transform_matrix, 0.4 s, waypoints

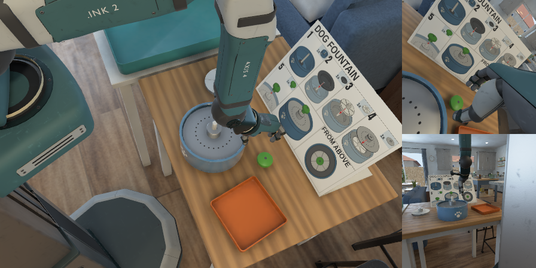R 486 -231 130, 0 -1 -100, 87 -50 0, 61, tips 15 9 125, 21 85 126, 4 85 125. Base. Camera 55 -404 921, 36 32 -88, 71 -70 3
matrix: 0.499 0.866 0.002 0.486 0.866 -0.499 -0.005 -0.231 -0.004 0.005 -1.000 0.130; gripper: 0.061; thumb: 0.015 0.009 0.125; index: 0.021 0.085 0.126; middle: 0.004 0.085 0.125
base: 0.000 0.000 0.000

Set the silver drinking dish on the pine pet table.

matrix: 0.381 0.924 0.000 0.449 0.924 -0.381 -0.005 -0.145 -0.005 0.002 -1.000 0.154; gripper: 0.060; middle: 0.004 0.086 0.125
